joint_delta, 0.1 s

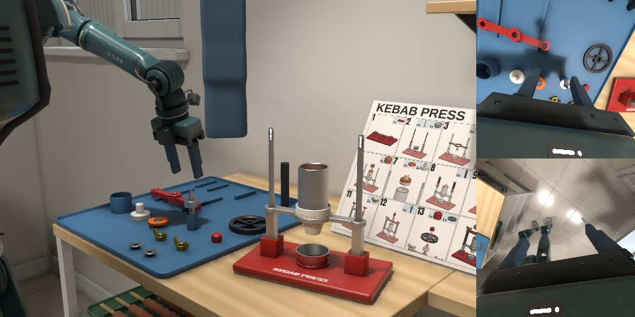R joints -19 122 33 112 -58 88 -145, 377 -325 383, 0 0 -100, 0 -100 0, 110. L joints 55 103 -82 126 -115 61 80, 293 475 127, 15 18 -97, 74 -68 -1, 59. Torso joints 478. Base. Camera 376 -652 425, 3 97 -24, 100 -3 -2

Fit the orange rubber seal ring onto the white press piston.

R499502501498501500499500 L492544407534409422550500 B500500500
